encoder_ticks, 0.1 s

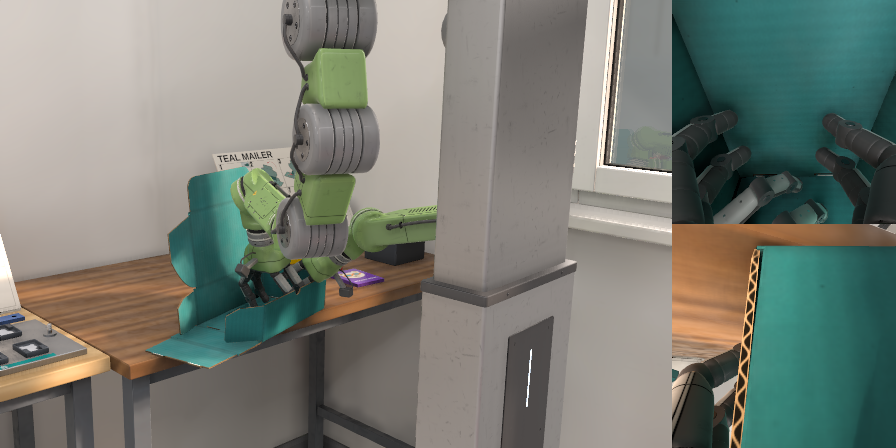R joints -20 -47 43 82 -8 -30 -67, 449 -95 838, 78 16 -60, -23 97 -5, 5, tips 19 -16 144, 18 5 142, -18 4 142, -18 -17 144. L joints -25 -13 32 78 46 -107 -111, 410 -22 822, 5 -26 -96, 99 17 1, 73, tips 18 41 146, 18 -48 145, -18 -39 147, -18 39 147. Torso joints 785. Base. Camera -720 1044 1324, 66 -72 -21, -74 -67 2
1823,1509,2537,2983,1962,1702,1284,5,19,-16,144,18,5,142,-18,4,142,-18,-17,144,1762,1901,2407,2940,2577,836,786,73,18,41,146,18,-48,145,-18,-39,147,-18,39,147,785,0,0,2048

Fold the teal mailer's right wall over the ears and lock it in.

1822,1516,2527,2998,1969,1683,1287,0,19,-11,142,18,0,139,-18,-2,139,-18,-6,141,1766,1902,2412,2939,2586,826,788,67,19,42,147,18,-41,146,-18,-41,146,-18,41,147,782,0,0,2049
